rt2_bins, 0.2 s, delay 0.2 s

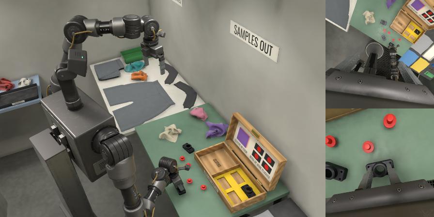R 387 -233 34, 25 -8 -97, -33 -95 -1, 39. L 456 -38 680, 0 0 -100, 0 -100 0, 110. Base. Camera -250 -1035 1376, 47 64 -61, 76 -64 -9

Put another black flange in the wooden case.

0 138 118 144 128 128 128 198 128 128 128 128 128 128 0 128 128 128
